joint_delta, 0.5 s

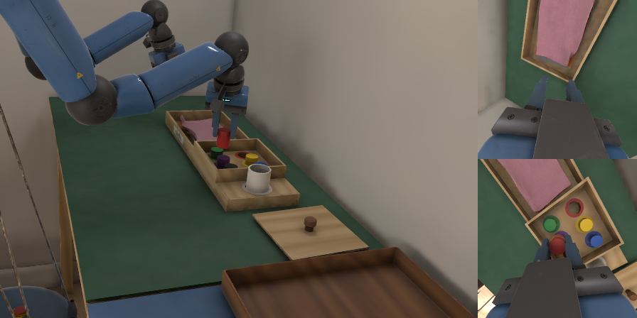R joints -14 23 90 14 -102 -49, 575 -34 109, 11 28 -95, 92 -39 0, 31. L joints 15 10 108 5 -99 -93, 543 317 112, 35 0 -94, -92 -18 -34, 40. Torso joints 657. Base. Camera 156 -1178 563, 35 85 -39, 94 -33 11

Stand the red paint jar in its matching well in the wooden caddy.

R486605327501564457496 B500500500
